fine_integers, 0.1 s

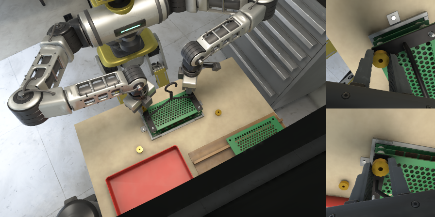R 328 -68 92, 0 0 -100, -39 92 0, 24. L 328 130 92, 0 0 -100, 81 -59 0, 23. Base. Camera 705 -120 850, -41 14 -90, 43 90 -5
32824,-6822,9245,-6213,30772,-49,2430,32826,13002,9231,-27990,-14227,49,2311,0,0,0

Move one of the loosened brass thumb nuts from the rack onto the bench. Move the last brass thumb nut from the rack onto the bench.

32825,-6822,11145,-3915,31150,-52,18,32826,13001,11431,-29222,-11478,46,0,-12,-1,4
